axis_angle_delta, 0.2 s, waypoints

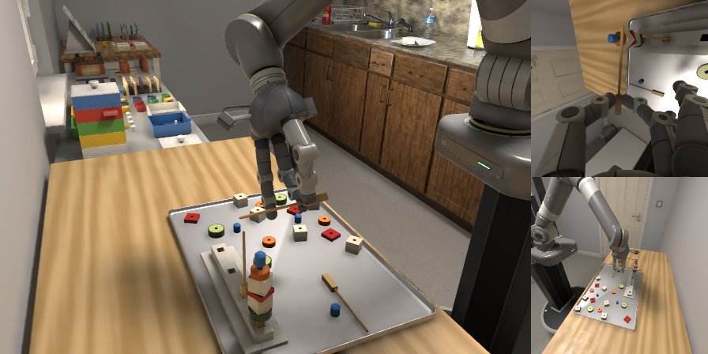R 553 152 209, -13 66 -74, 5 -75 -66, 6, tips 0 -18 175, 30 97 176, 0 12 177, -30 97 176. Base. Camera 754 709 519, -22 -87 -44, -97 24 1

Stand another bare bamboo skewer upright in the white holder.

position: 1.8 -1.2 -1.2; rotation: 0.50 -0.59 0.63 17.4; gripper: 0.0; thumb: 0.0 1.0 -0.4; index: 0.0 0.0 0.0; middle: 0.0 -1.6 -0.7; ring: 0.0 0.0 0.0
base: 0.0 0.0 0.0
